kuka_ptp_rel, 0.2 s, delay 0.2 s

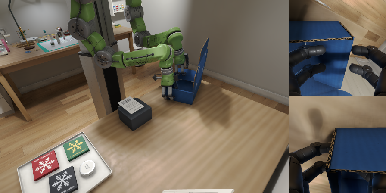R joints -19 -22 39 83 136 110 72, 444 -112 12, 22 -8 -97, 0 100 -8, 5, tips 18 -10 127, 18 11 128, -18 11 128, -18 -10 127. L joints -26 -11 28 94 108 136 62, 440 116 63, 20 29 -94, -8 96 28, 40, tips 19 29 131, 18 -27 129, -18 -29 131, -18 29 131. Torso joints 754. Base. Camera 666 -798 554, -40 70 -59, 89 46 -6

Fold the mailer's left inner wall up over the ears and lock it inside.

R: GRIP(0.0)
L: PTP_REL {A1 3.11, A2 -0.53, A3 -1.76, A4 1.23, A5 6.88, A6 -4.39, A7 0.65}
L: GRIP(37.8)
L: SET_thumb({thumb_x 0.0, thumb_y -3.8, thumb_z 0.0})
L: SET_index({index_x 0.0, index_y -1.4, index_z -0.3})
L: SET_middle({middle_x 0.0, middle_y 3.8, middle_z 0.0})
L: SET_ring({ring_x 0.0, ring_y -4.7, ring_z 0.0})
